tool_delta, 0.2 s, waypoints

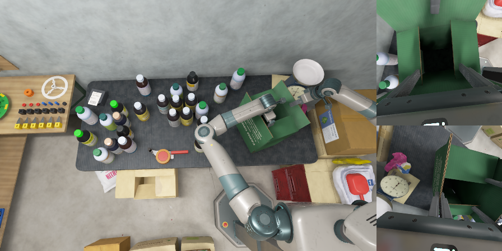R 610 1112 513, -23 97 11, -91 -17 -39, 3. L 438 1138 451, 27 96 12, 41 -1 -91, 128. Base. Camera 2279, -2 95 32, 100 2 0

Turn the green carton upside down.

R501500499500500499497 L497501529500500500501 B500500500
